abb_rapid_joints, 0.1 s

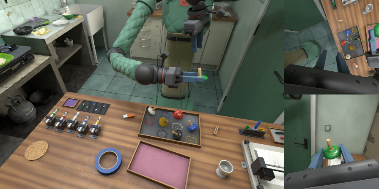R joints 45 26 -38 89 -55 50 -86, 875 -2 342, 9 99 9, 94 -11 33, 48. L joints 109 24 -103 106 102 -92 -48, 704 -6 381, 1 21 -98, 80 -59 -12, 30. Torso joints 810. Camera 1385 -135 692, -74 -12 -67, -16 99 -1
T_ROB_R: MoveAbsJ [45.4,26.3,-37.6,89.5,-54.8,50.3,-85.9], vmax, fine, tool0;
T_ROB_R: g_MoveTo 48.3;
T_ROB_L: MoveAbsJ [109.3,24.0,-102.8,105.8,102.2,-92.5,-48.4], vmax, fine, tool0;
T_ROB_L: g_MoveTo 30.0;
Set_torso [810.4];

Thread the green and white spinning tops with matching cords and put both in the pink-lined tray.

T_ROB_R: g_MoveTo 38.5;
T_ROB_L: MoveAbsJ [109.6,23.9,-102.5,105.5,102.6,-92.9,-48.5], vmax, fine, tool0;
